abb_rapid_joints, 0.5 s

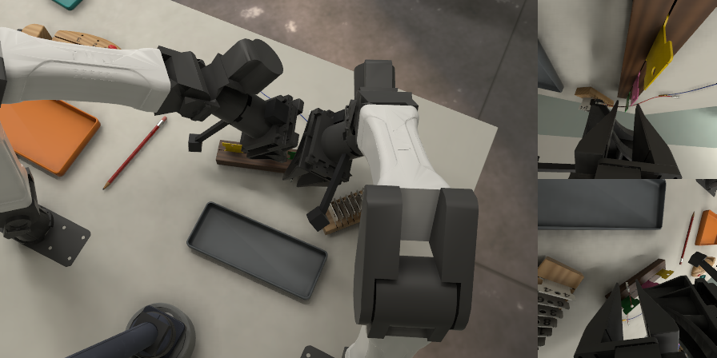R joints 23 16 110 44 55 14, 313 -74 54, -9 59 -80, -20 78 59, 27. L joints 44 14 112 15 72 -22, 350 -31 53, 22 -64 -74, 95 31 2, 28. Camera 22 -205 815, 33 21 -92, 45 -89 -4
T_ROB_R: MoveAbsJ [23.4,15.5,110.1,43.5,54.9,13.8], vmax, fine, tool0;
T_ROB_R: g_MoveTo 26.6;
T_ROB_L: MoveAbsJ [44.1,14.3,111.6,15.2,72.2,-22.0], vmax, fine, tool0;
T_ROB_L: g_MoveTo 28.0;

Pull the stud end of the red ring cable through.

T_ROB_R: MoveAbsJ [18.7,12.5,104.2,53.1,54.3,9.0], vmax, fine, tool0;
T_ROB_R: g_MoveTo 39.7;
T_ROB_L: MoveAbsJ [42.0,6.1,112.4,21.5,71.1,-23.5], vmax, fine, tool0;
T_ROB_L: g_MoveTo 40.0;
